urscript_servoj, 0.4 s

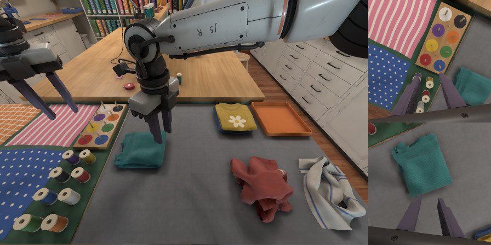R joints 117 -2 -110 82 -59 76 15, 422 65 927, 0 0 -100, 86 -50 -1, 38. L joints 102 61 -80 95 98 -110 -112, 454 354 996, 0 0 -100, 53 -85 0, 46. Torso joints 287. Base. Head 0 46. Camera 151 0 1258, 70 0 -72, 0 -100 0
servoj([2.0480, -0.0278, -1.9159, 1.4238, -1.0240, 1.3254, 0.2555]) # right
rq_move(178) # right
servoj([1.7781, 1.0637, -1.3939, 1.6562, 1.7055, -1.9134, -1.9590]) # left
rq_move(163) # left
set_torso([0.287])
set_base([0.000, 0.000, 0.0000])
set_head([-0.0009, 0.7983])

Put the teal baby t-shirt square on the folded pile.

servoj([2.0637, -0.0395, -1.9595, 1.4157, -0.9926, 1.2912, 0.5365]) # right
servoj([1.7830, 1.0918, -1.3866, 1.6838, 1.7141, -1.9237, -1.8582]) # left
set_head([-0.0009, 0.8002])
